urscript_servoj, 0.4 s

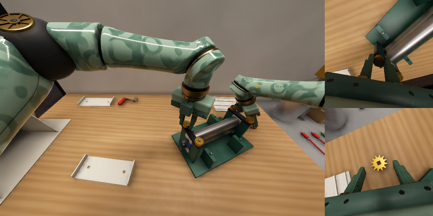R joints 112 45 -117 82 -146 120 97, 562 -432 52, -10 -57 -81, -98 18 0, 66. L joints 125 -2 -100 86 -96 97 -159, 443 -81 154, -1 0 -100, -55 -83 1, 25. Torso joints 228. Base. Head 1 42. Camera 199 1 448, 74 1 -67, 1 -100 0
servoj([1.9617, 0.7805, -2.0418, 1.4351, -2.5410, 2.0857, 1.6862]) # right
rq_move(103) # right
servoj([2.1802, -0.0362, -1.7513, 1.5070, -1.6786, 1.6984, -2.7673]) # left
rq_move(197) # left
set_torso([0.228])
set_base([0.000, 0.000, 0.0000])
set_head([0.0122, 0.7374])

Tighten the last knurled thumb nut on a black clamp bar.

servoj([1.9622, 0.7807, -2.0420, 1.4368, -2.5414, 2.0865, 1.6872]) # right
servoj([2.1849, -0.0334, -1.7524, 1.5100, -1.6732, 1.6976, -2.8726]) # left
rq_move(218) # left
set_base([0.000, 0.000, -0.0002])
